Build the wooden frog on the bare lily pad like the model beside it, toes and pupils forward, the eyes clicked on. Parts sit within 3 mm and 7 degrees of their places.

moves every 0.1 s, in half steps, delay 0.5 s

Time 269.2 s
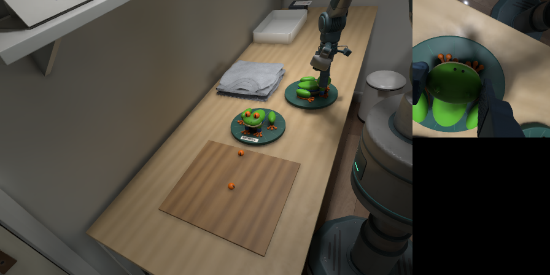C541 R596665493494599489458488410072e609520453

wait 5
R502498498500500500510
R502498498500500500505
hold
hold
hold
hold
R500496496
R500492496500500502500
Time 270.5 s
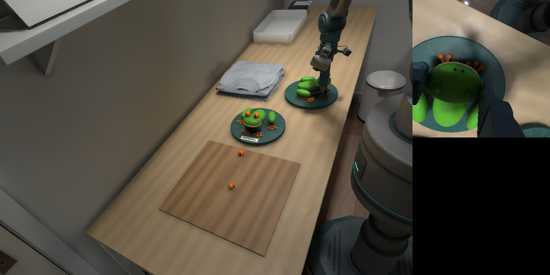C541 R596665494495599489458488410074e609520453

R498476494
R494456492500502500500
R471442477500512500500
R444442461500524500500
R421460444500532500500
R411478438500534500500
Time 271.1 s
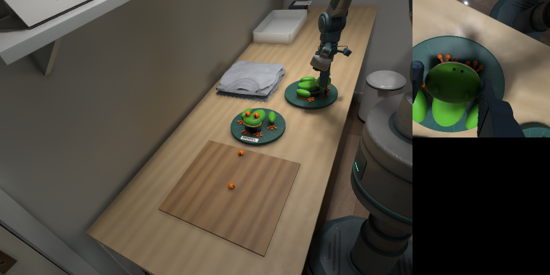C541 R596664493494599489458487410077e609519453

R405488434498534500500
R405488432498534500500
R405488432500536502500
R405490432500536502500
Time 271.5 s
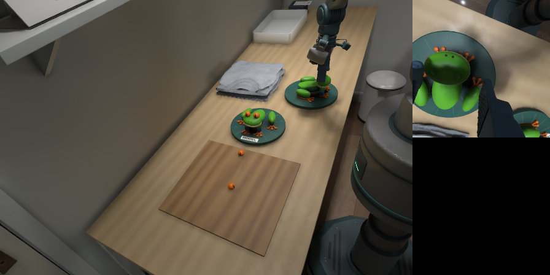C541 R590655489493599489451487414077e608512445

R405492432500534502500
R403494434500534502500
R403496434500536502500
R405498432498536502500
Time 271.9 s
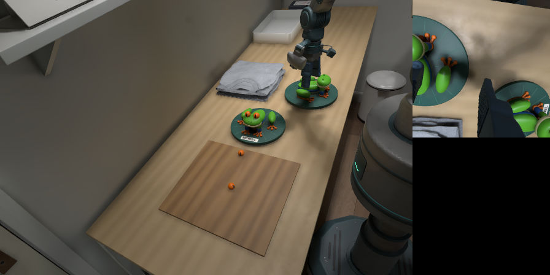C541 R570651476492599491431488429077e598508435

R405498432498534502500
R405498434500534502500
R403498434500534502500
R403500432500536502500
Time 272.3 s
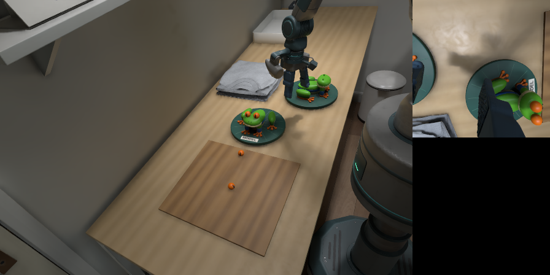C541 R550650462490599494415488448077e589506426

R403500432500536502500
R403502434500534502500
R407512436498534502500
R417530442498534502500
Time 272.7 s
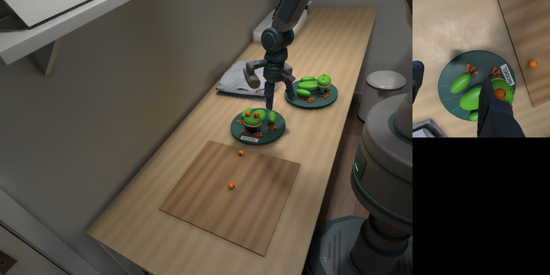C541 R530650449488599497405488472077e579507418

R444560463500534502500
R475582483500532502500
R496576496500524502500
R502552500500516502500
